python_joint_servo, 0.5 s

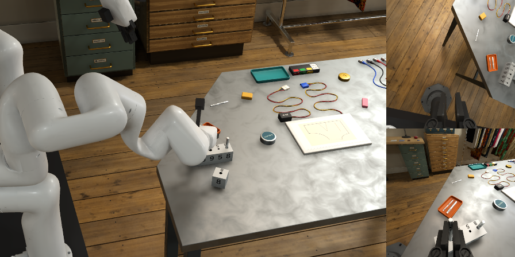R joints 74 -11 -70 138 80 40 -127, 540 -186 136, 41 76 -50, 89 -45 5, 6. L joints 151 41 -144 133 32 65 17, 436 193 257, 33 -11 -94, 34 -91 23, 14. Camera 37 -1312 1182, 30 70 -64, 93 -35 5
right.servo_j([1.293, -0.184, -1.226, 2.413, 1.397, 0.697, -2.217])
right.gripper.move(0.006)
left.servo_j([2.630, 0.721, -2.506, 2.314, 0.551, 1.130, 0.296])
left.gripper.move(0.014)

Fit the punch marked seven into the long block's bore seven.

right.servo_j([1.456, -0.110, -1.486, 2.519, 1.699, 0.906, -2.499])
right.gripper.move(0.000)
